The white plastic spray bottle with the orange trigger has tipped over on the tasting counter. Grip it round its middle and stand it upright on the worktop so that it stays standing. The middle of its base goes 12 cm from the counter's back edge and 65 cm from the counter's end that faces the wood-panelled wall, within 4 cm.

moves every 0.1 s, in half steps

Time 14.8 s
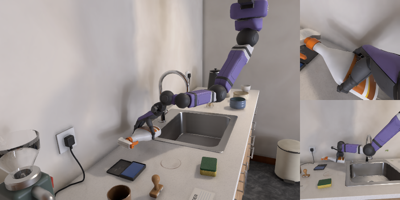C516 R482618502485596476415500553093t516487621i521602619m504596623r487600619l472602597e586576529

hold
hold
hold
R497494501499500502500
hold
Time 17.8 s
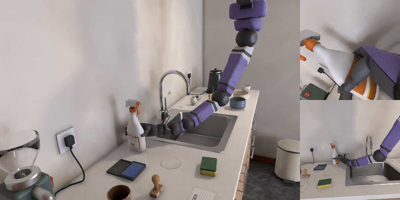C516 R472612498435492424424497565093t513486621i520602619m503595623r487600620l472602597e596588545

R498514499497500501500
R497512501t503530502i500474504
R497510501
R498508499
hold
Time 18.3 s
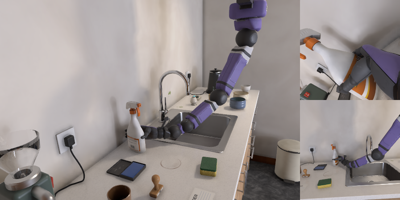C516 R472615498435491424424497565093t516486621i521602620m504595623r487599620l472602597e594586544

Ri499473504
hold
R500504500t499523503i499480504m500489500r500497501
R500504500t499508502i499493502m500496500r500499500
Rt500499500i500501500m500501500r500501500l500501500
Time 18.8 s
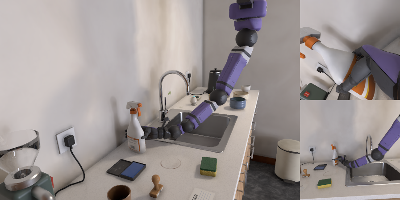C516 R472616498435491424424497565093t517485621i522602619m504595623r487599620l472602597e594586544

Rt500498499i500502499m500502500r500502500l500502498
Rt500498498i500504498m500503500r500502500l500504497
Rt498498497i500506497m500504500r500501501l500505497
Rt500492495i499511493m500519493r500512495l499511491
Rt499492496i499509494r500516492l499508494
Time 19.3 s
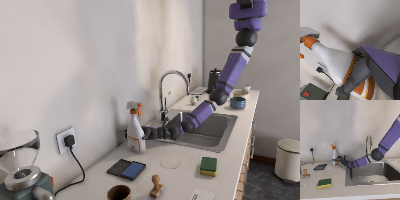C516 R472616498435491424424498565093t517479617i522611616m505604622r487604619l471610592e594586544

Rt498496498i500507495m500514494l500504497
Rt498501500m500505497r500507496l501499501
R502500501t499500500i500502497m500505496r500505497l500501499
R510496511t500494496i500510491m500512490r500512490l498507492
R521492525t500487490i500512489m500510491r501511491l497510487
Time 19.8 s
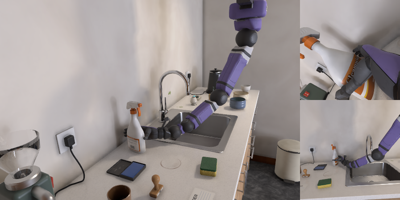C516 R473615500435491424424498565093t515471613i521623606m504625610r487625606l470618584e598589546

R535490543i500510491m500510491
R545486551t500495494r500506495
R549478556r500504496
R546472552
R537468544
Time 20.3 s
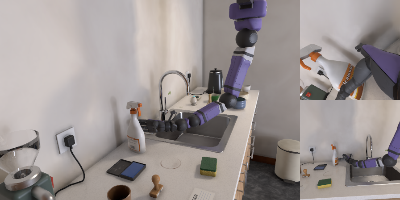C516 R483611512435492424424498565093t515463605i521630599m504632603r488632600l468624577e613596555

R527468532
R514480517
R505492504
hold
hold
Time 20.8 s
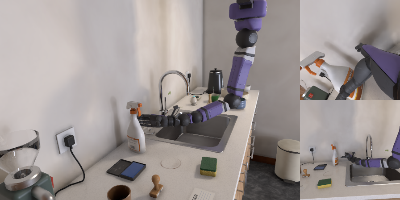C516 R487607516435491424424498565093t515463605i521630599m504632603r488633599l468624577e619598558

hold
R500500500
R502500501
hold
hold
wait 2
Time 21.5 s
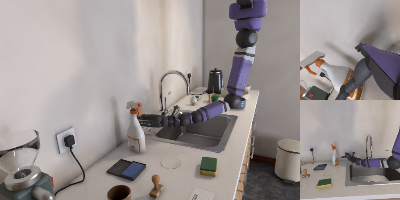C516 R487607516435491424424498565093t515463605i521630599m504632603r488633599l468624577e619598558

hold
hold
hold
hold
hold
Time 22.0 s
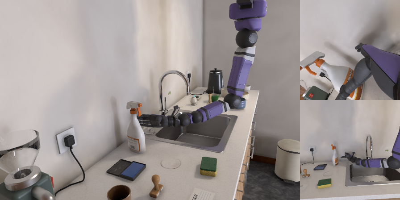C516 R487607516435491424424498565093t515463605i521630599m504632603r488633599l468624577e619598558

done
